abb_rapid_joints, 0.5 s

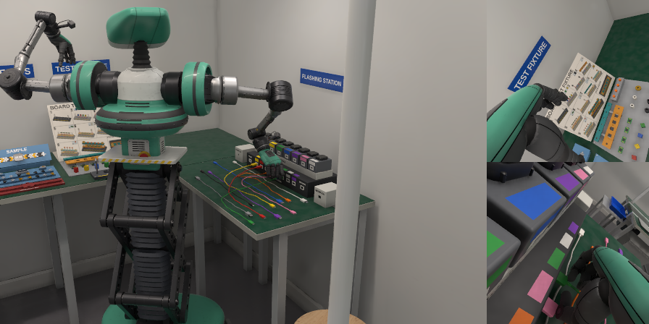R joints 78 73 -117 100 -110 91 -6, 279 -473 30, -3 -6 -100, -76 -65 6, 7, tips 18 31 106, 18 62 107, 6 44 70, -10 40 64, -22 40 56. L joints -5 86 53 104 90 -99 11, 370 468 509, 0 0 -100, -100 0 0, 96, tips 15 12 123, 21 -106 124, 4 -106 125, -13 -107 122, -28 -104 102. Torso joints 343. Base. Camera -1637 -567 763, 94 12 -32, 12 -99 0
T_ROB_R: MoveAbsJ [78.2,73.2,-116.7,99.6,-109.8,91.3,-6.2], vmax, fine, tool0;
T_ROB_R: g_MoveTo 7.0;
T_ROB_R: Set_thumb [17.5,30.9,106.4];
T_ROB_R: Set_index [18.0,62.1,106.8];
T_ROB_R: Set_middle [6.5,43.7,70.0];
T_ROB_R: Set_ring [-9.9,40.1,64.3];
T_ROB_R: Set_little [-21.5,40.2,56.3];
T_ROB_L: MoveAbsJ [-5.1,86.3,53.1,103.7,89.6,-99.2,10.9], vmax, fine, tool0;
T_ROB_L: g_MoveTo 96.0;
T_ROB_L: Set_thumb [15.0,12.0,123.1];
T_ROB_L: Set_index [21.1,-105.7,124.2];
T_ROB_L: Set_middle [3.9,-106.2,125.3];
T_ROB_L: Set_ring [-12.6,-106.9,121.5];
T_ROB_L: Set_little [-28.1,-104.4,102.2];
Set_torso [343.3];
Set_base [0.0,0.0,0.0];

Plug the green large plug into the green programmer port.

T_ROB_R: MoveAbsJ [78.2,73.2,-116.7,99.3,-109.8,91.2,-6.5], vmax, fine, tool0;
T_ROB_R: g_MoveTo 10.5;
T_ROB_R: Set_thumb [17.5,29.1,106.6];
T_ROB_R: Set_index [17.3,64.5,107.7];
T_ROB_R: Set_middle [6.5,43.7,74.4];
T_ROB_R: Set_ring [-9.9,40.1,66.3];
T_ROB_R: Set_little [-21.7,39.1,59.0];
T_ROB_L: MoveAbsJ [-5.1,86.4,53.1,103.6,89.6,-99.2,10.9], vmax, fine, tool0;
Set_base [-0.1,0.1,0.0];
